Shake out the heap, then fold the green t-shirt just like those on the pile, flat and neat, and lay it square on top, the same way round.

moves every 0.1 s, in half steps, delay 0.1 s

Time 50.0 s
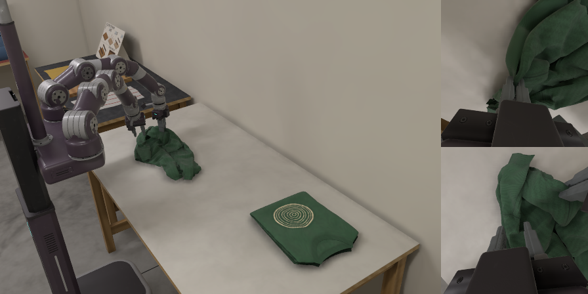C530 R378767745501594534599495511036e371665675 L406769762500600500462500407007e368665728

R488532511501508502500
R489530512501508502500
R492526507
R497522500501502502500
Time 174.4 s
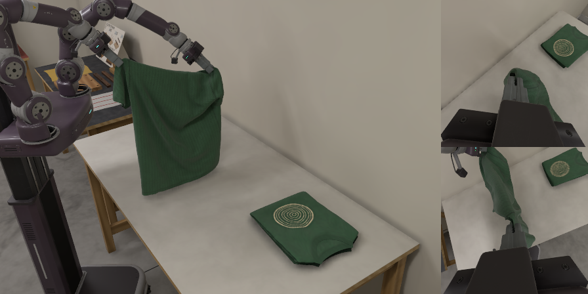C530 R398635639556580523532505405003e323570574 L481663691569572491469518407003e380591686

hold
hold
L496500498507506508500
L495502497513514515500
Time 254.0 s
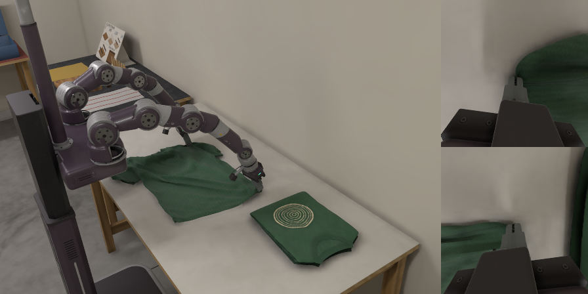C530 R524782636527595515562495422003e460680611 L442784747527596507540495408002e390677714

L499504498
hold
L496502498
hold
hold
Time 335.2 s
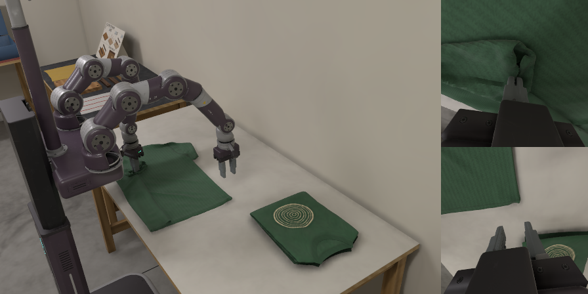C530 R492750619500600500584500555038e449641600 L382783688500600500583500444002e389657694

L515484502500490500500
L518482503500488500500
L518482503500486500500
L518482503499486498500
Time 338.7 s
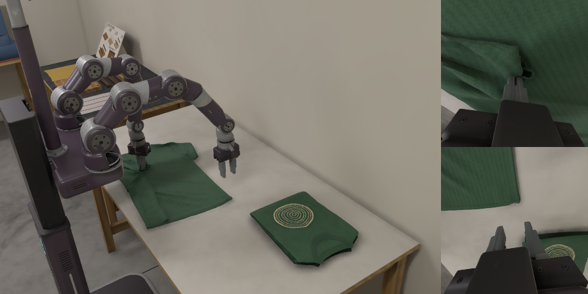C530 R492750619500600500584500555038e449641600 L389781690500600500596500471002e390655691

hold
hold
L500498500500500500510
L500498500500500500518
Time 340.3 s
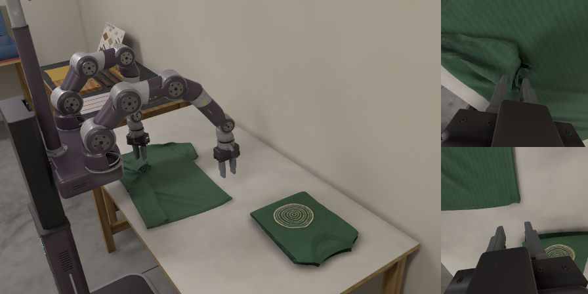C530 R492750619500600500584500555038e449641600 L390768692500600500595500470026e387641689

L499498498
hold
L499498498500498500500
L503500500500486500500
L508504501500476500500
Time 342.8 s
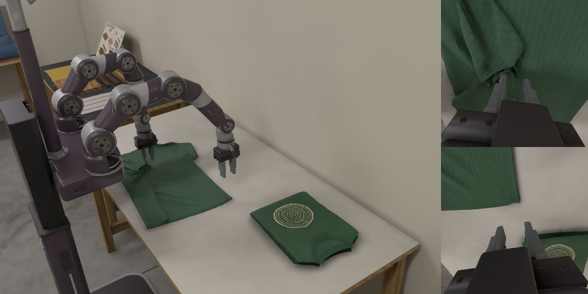C530 R492750619500600500584500555038e448642600 L398774693500600500583500557029e390647688

L500518500500466500500
L500518500500466500500
L497528500500470500500
L497536500502474499500
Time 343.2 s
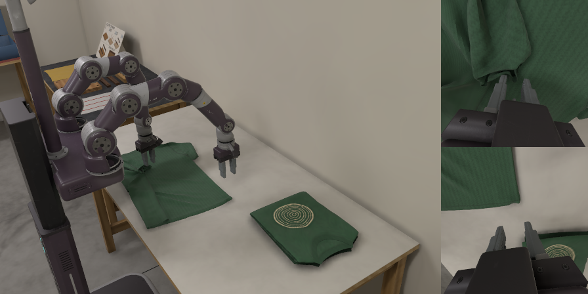C530 R492750619500600500584500555038e448642600 L398779693500600500569500573029e391653688

L498524501502484499500
hold
L499498498
hold
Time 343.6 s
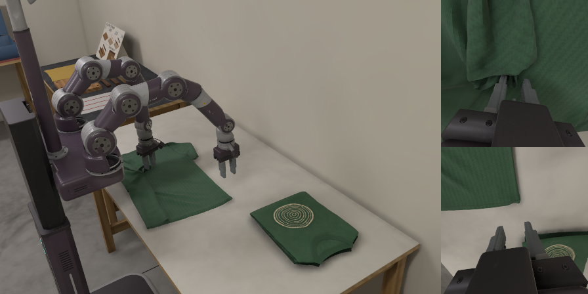C530 R492750619500600500584500555038e448642600 L398782693500600500563500577029e390656688

hold
L499498498500500500492
hold
hold
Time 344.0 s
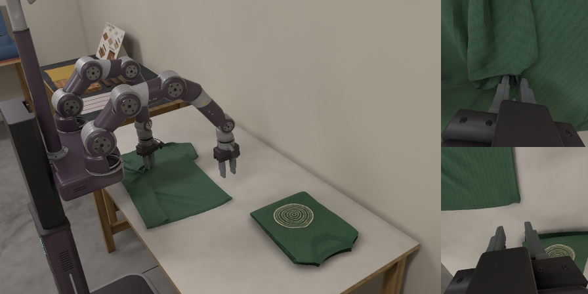C530 R492750619500600500584500555038e448642600 L398782693500600500563500577021e391656688

L497500500500500500497
L497498500500500500492
hold
L499498498500500500497
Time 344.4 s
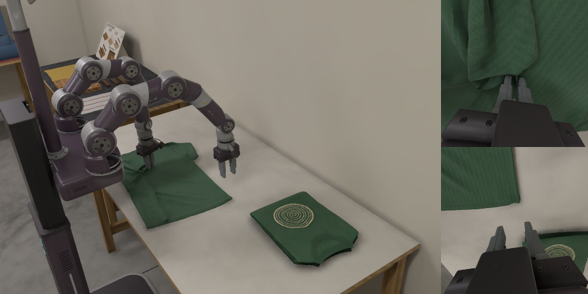C530 R492750619500600500584500555038e448642600 L398782693500600500563500577013e391656688

hold
L497500500500500500497
hold
L497498500500500500505
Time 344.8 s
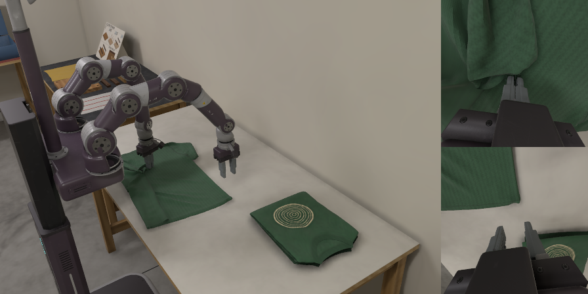C530 R492750619500600500584500555038e448642600 L398782693500600500563500577005e391656689

L499498498
hold
hold
L497498500502500499497
hold
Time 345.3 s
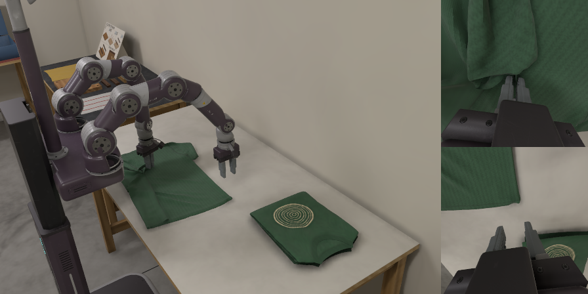C530 R492750619500600500584500555038e448642600 L398782693499600500563500578009e391656688

L499500498500500500497
L497500497
hold
hold
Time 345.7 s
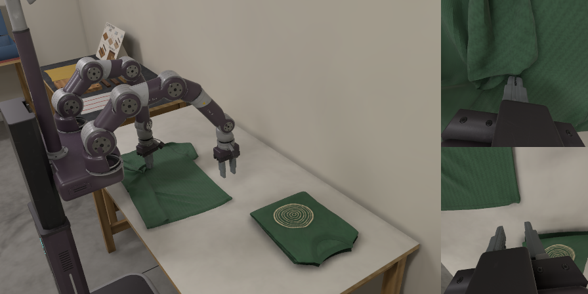C530 R492750619500600500584500555038e448642600 L398782693500600501563500578002e391656688

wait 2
L501496507499490498500
L505494514499480498500
L504494517500474500500
L503496519500474500500
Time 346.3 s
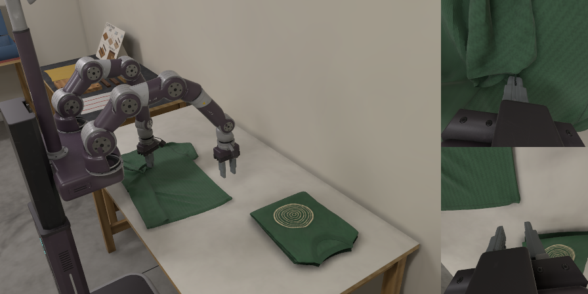C530 R492750619500600500584500555038e448642600 L399781695500600500555500583002e391655691

L504496517500474500500
L503494516500476500500
L503494516500476500500
L503494516502476499500
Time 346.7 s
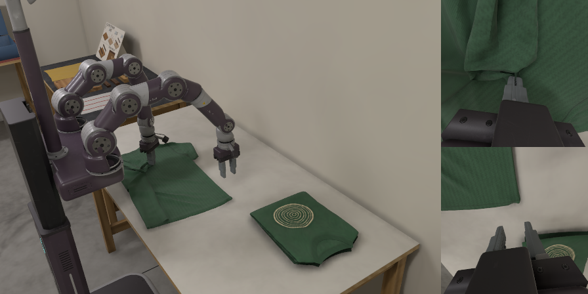C530 R492750619500600500584500555038e448642600 L400780699500600500538500592002e393654695

L502498509502484499500
hold
hold
hold
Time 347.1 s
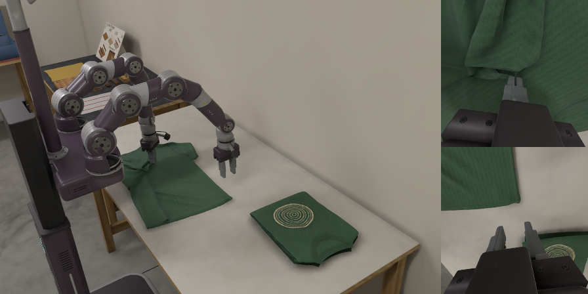C530 R492750619500600500584500555038e448642600 L401780701500600500530500595002e393654695

hold
L495502494500506500500
L492506485500510500500
L493508482500512500500
L492508485500510500510
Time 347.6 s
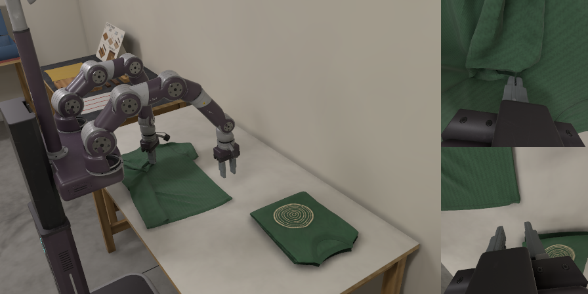C530 R492750619500600500584500555038e448642600 L400781699500600500536500593002e392655693

L495504491500506500508
hold
hold
L496500498500500500510
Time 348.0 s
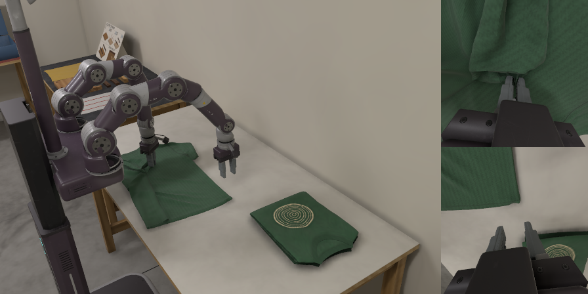C530 R492750619500600500584500555038e448642600 L400782698500600500538500592010e392656693

L496498498
hold
L499498498
L499496498500502500503
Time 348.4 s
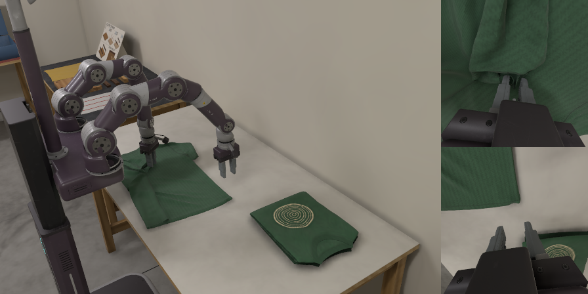C530 R492750619500600500584500555038e448642600 L400782698500600500538500592020e392656693

L497478500500514500500
L498456501499524498504
L500448503499530498500
L500448503500530500503
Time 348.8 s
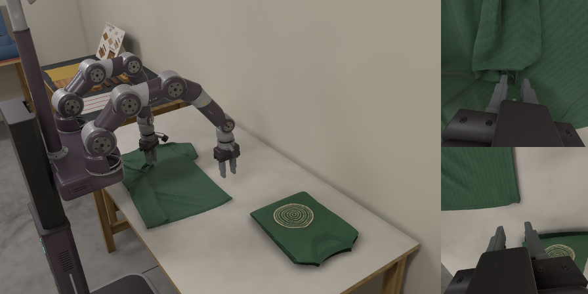C530 R492750619500600500584500555038e448642600 L400774699501600500552500585027e392648693

L498448501498530501500
L497452500498528501500
L496472501500518500500
L496492498
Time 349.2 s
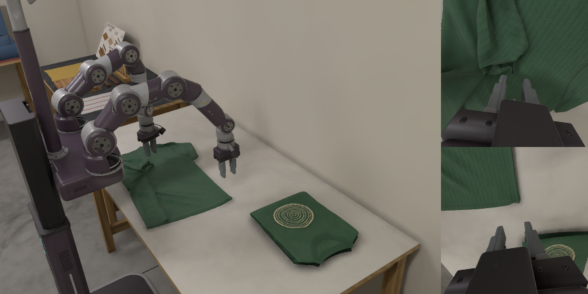C530 R492750619500600500584500555038e448642600 L400765699501600500567500574030e391639693

hold
hold
L494504484499508498500
L488510471499514498500
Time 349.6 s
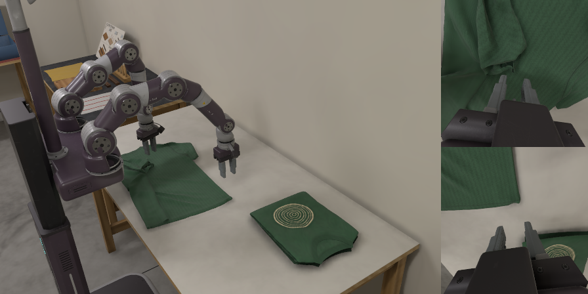C530 R492750619500600500584500555038e448642600 L400765699501600500568500573030e391639692

L485512465500518497500
L482514458500522497500
L477518449499528498497
L474520443498530501497
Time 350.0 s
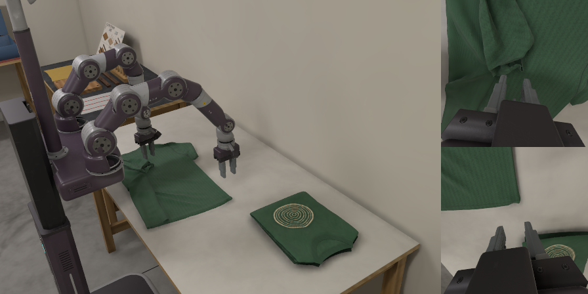C530 R492750619500600500584500555038e448642600 L397769689501600500580499560026e386643683

L475520444500530503500
L483514462500520500500
L491506484
hold
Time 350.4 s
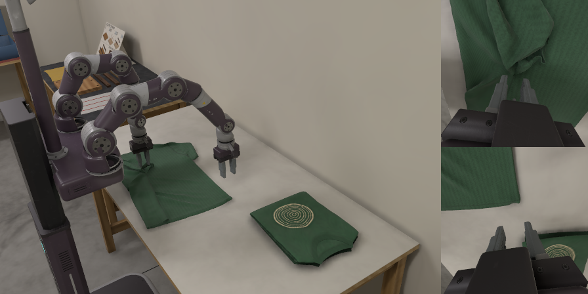C530 R492750619500600500584500555038e448642600 L394772681501600500588499547027e384646676

L497498500498500501500
hold
hold
L496520498
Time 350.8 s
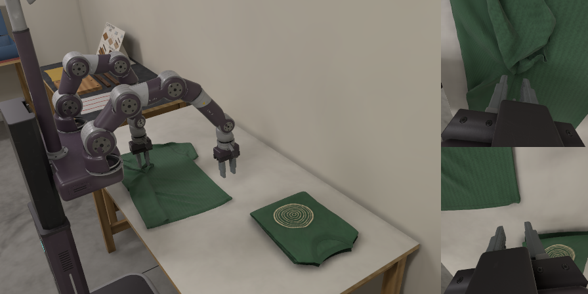C530 R492750619500600500584500555038e448642600 L394772681500600500588500547027e385646677

L494540500
L496546501502502499500
L496542501
L497524500
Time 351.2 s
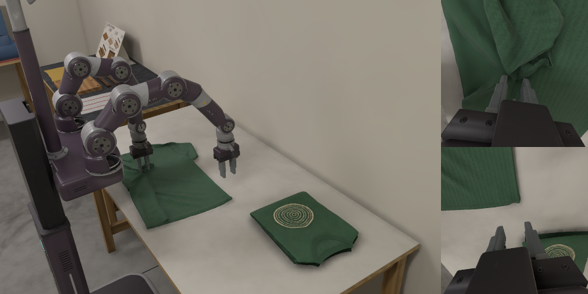C530 R492750619500600500584500555038e448642600 L393782681500600500589500546027e385655677

L499506498500500500500
hold
hold
hold
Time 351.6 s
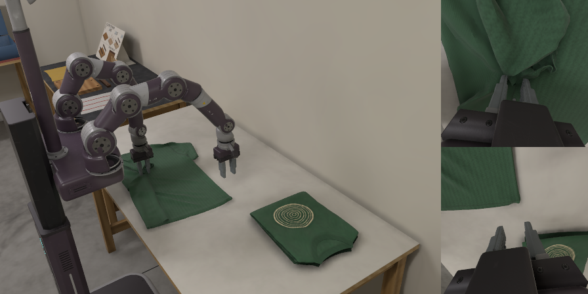C530 R492750619500600500584500555038e448642600 L394783681500600500589500546027e385656677

L497498500500500500492
hold
hold
L500500500500500500497
hold
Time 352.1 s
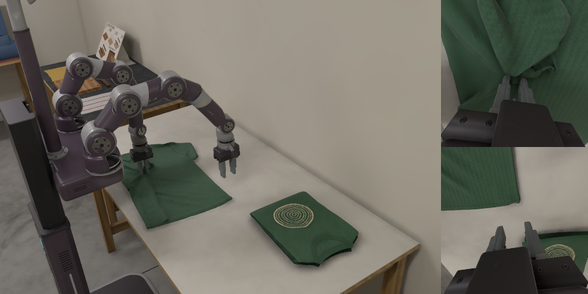C530 R492750619500600500584500555038e448642600 L393783681500600500589500546016e385656677

L497498500
hold
L497498500500500500494
hold
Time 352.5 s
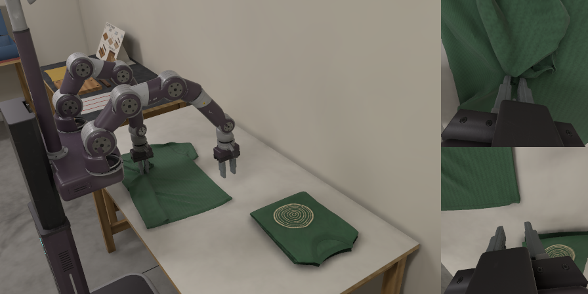C530 R492750619500600500584500555038e448642600 L393783681500600500589500546009e385656677

L499500498500500500497
hold
L499498498502500499497
hold
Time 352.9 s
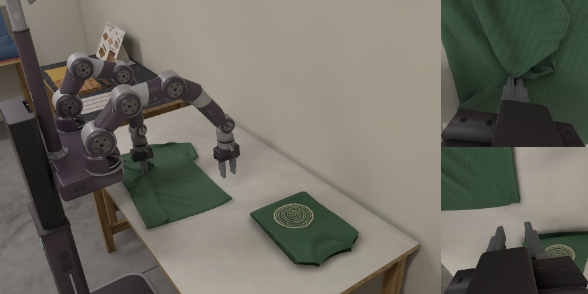C530 R492750619500600500584500555038e448642600 L393783681500600500589500546002e386656677

hold
hold
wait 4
L503492500499492498500
L507486502497486500500
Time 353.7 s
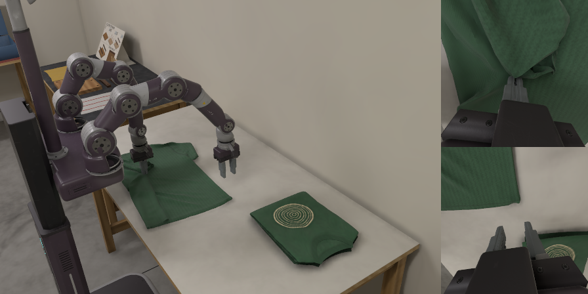C530 R492750619500600500584500555038e448642600 L394782681500600500588500547002e385656677

L507482502498484501500
L510484502500482500500
L513490502500480500500
L515494502500478500500
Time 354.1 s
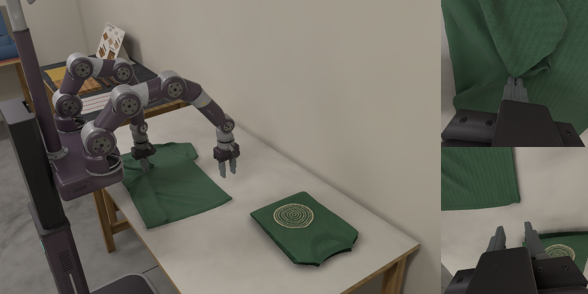C530 R492750619500600500584500555038e448642600 L396779682500600499582500558002e387653678

L515496502500478500500
L515496502500480500500
L510498502500486500500
hold
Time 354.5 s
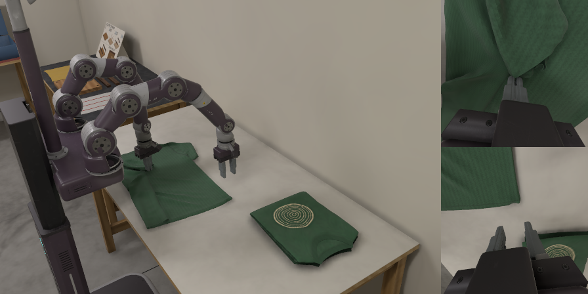C530 R492750619500600500584500555038e448642600 L400779682500600499572501570002e391652679

hold
hold
L497498500
hold
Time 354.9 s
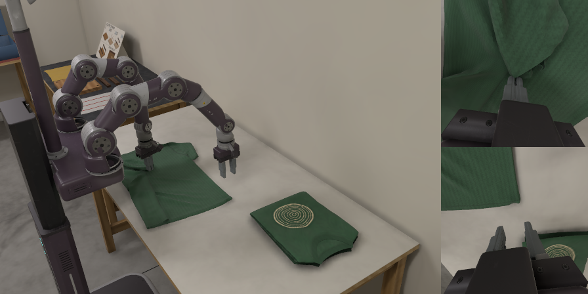C530 R492750619500600500584500555038e448642600 L400779683500600499571501571002e391652679

L490504501502504499500
L480512501502508499500
L476516503502508499500
L476516503500508500510
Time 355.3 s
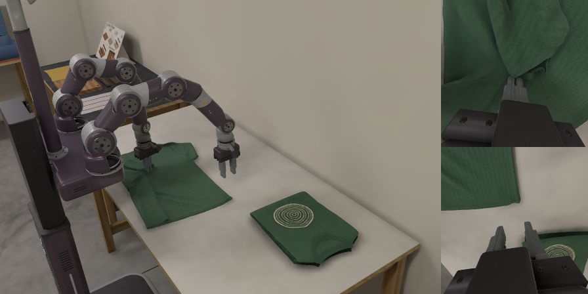C530 R492750619500600500584500555038e448642600 L396781683501600500575499567002e388655679

L484510500500506500507
L492502499
hold
L499498498500500500511
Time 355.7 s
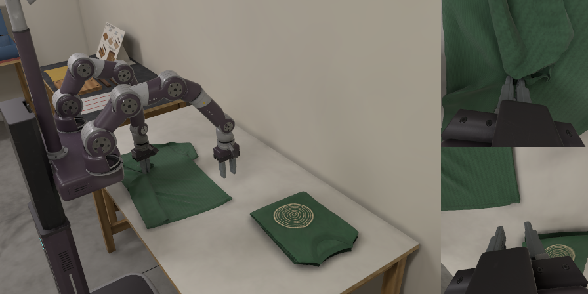C530 R492750619500600500584500555038e448642600 L395782683500600500576500565009e386656679

L499498498
hold
hold
L497496500500500500503
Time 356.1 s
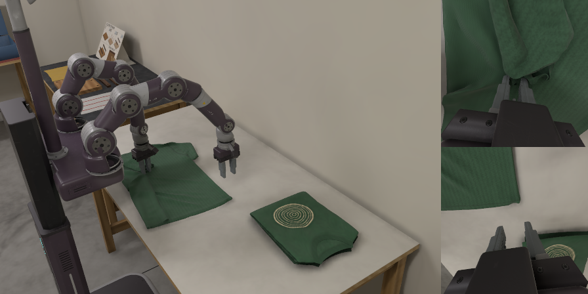C530 R492750619500600500584500555038e448642600 L395782683500600500576500565020e386656679

L497482500500506500500
L496462501500510500503
L493452501500512500500
L493452501500514500500
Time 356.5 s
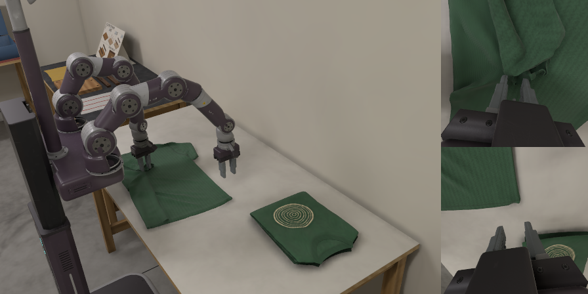C530 R492750619500600500584500555038e448642600 L394774684500600500581500559026e385649679

L493468501500510500500
hold
L497498500
hold
